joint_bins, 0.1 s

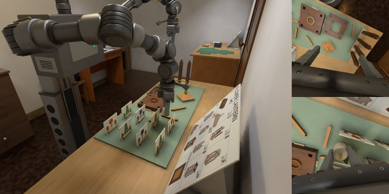R joints 100 -1 -125 72 -59 20 -35, 589 -56 893, 0 0 -100, 35 -94 0, 36. L joints 134 35 -130 98 -75 33 145, 528 335 1134, 0 0 -100, 0 100 0, 110. Torso joints 745. Base. Camera 704 -717 1312, -28 84 -46, 95 31 -1

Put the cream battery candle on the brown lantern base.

135 128 133 132 123 132 130 3 128 128 128 128 128 128 128 255 128 128 128 128
